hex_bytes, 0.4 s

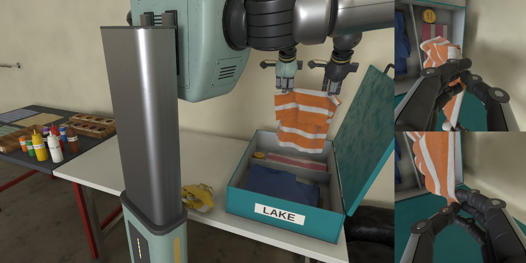R 506 234 899, 22 84 50, 33 -55 77, 0, tips 0 -8 146, 23 2 146, 0 8 149, -23 -5 144. L 355 235 963, 23 84 49, 35 -54 76, 0, tips 0 9 146, 23 7 144, 0 -8 149, -23 0 146. Base. Camera 648, 0 41 91, 100 1 0

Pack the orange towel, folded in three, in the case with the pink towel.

7E17FB80B800800800FFC8008008008008008008008008008008008007E17FF808801806804FFF8008008008008008008008008008008008006FC99C858
